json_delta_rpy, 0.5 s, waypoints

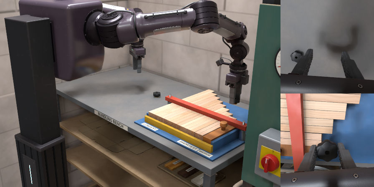R 528 -483 132, 0 1 -100, 100 -2 0, 40. L 612 119 134, 0 0 -100, 51 86 0, 55. Base. Camera -779 -1045 685, 72 59 -36, 63 -78 -1

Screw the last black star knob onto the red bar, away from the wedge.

{"right": {"position": {"x": -0.1, "y": -6.4, "z": 0.4}, "rotation": {"roll": -0.5, "pitch": 0.2, "yaw": 0.7}, "grip": 0.27}, "left": {"position": {"x": 4.3, "y": -4.5, "z": 0.2}, "rotation": {"roll": -0.1, "pitch": -0.1, "yaw": 0.1}}, "base": {"forward": -0.1, "left": 0.0, "turn_left": 0.0}}
